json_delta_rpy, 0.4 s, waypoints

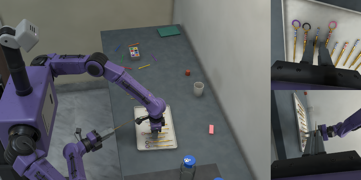R 391 34 100, 82 57 0, 1 0 100, 2. L 608 68 27, 0 0 -100, -6 100 0, 17. Camera 491 -1011 1364, 1 73 -69, 100 -2 0

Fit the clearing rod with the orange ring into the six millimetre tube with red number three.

{"right": {"position": {"x": -0.2, "y": 0.1, "z": 0.1}, "grip": 0.00}, "left": {"position": {"x": -2.8, "y": 148.3, "z": 17.0}, "rotation": {"roll": 0.0, "pitch": -0.1, "yaw": 0.4}}}
